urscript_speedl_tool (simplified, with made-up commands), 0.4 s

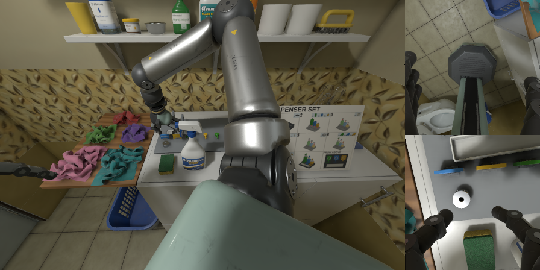R -180 450 511, 2 98 18, 100 -2 2, 48, tips 0 -34 145, 23 102 129, 0 32 147, -23 102 130. L -390 277 102, 0 100 0, 49 0 87, 126, tips 0 76 145, 23 -74 147, 0 -74 147, -23 -74 147. Base. Head -61 42. Camera 1408, 0 68 74, 100 0 0

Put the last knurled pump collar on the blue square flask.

right: speedl(in_tool([-0.015, -0.036, 0.085, 0.01, -0.01, -0.03]), a=5)
right: rq_move(159)
right: set_thumb([0.000, 0.000, 0.000])
right: set_index([0.000, 0.000, 0.000])
right: set_middle([0.000, 0.000, 0.000])
right: set_ring([0.000, 0.000, 0.000])
left: speedl(in_tool([0.000, 0.000, 0.000, 0.00, 0.00, 0.00]), a=5)
left: rq_move(0)
left: set_thumb([0.000, 0.000, 0.000])
left: set_index([0.000, 0.000, 0.000])
left: set_middle([0.000, 0.000, 0.000])
left: set_ring([0.000, 0.000, 0.000])
set_base([0.000, 0.000, 0.000])
set_head([0.00, 0.00])
